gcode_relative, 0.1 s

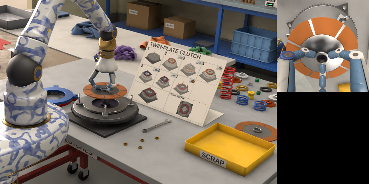R 501 66 129, -1 0 -100, 71 -71 -1, 33, tips 0 -27 132, 20 11 132, -20 11 132. Base. Camera -721 -1141 822, 71 60 -37, 66 -75 6

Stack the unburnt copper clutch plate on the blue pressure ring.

G91 G1 X-1.9 Y17.3 Z0.8 A0.0 B0.0 C0.0 S18.4
